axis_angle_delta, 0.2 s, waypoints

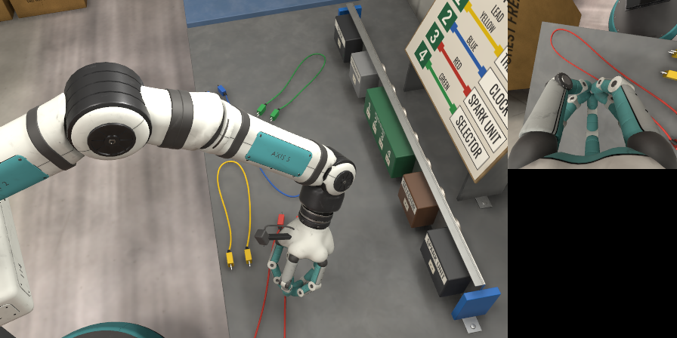R 576 -198 81, -48 -30 -82, 70 44 -57, 8, tips 0 -15 143, 10 -4 142, 7 9 142, -6 9 143, -10 -4 142. Base. Camera 387 -567 1016, 22 56 -80, 89 -44 -7

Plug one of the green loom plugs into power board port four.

position: 0.0 0.0 0.0; gripper: 2.4; thumb: 0.0 -0.5 0.4; index: 1.0 -0.2 0.5; middle: 0.6 0.8 0.4; ring: -0.5 0.8 0.4; little: -1.0 -0.2 0.5
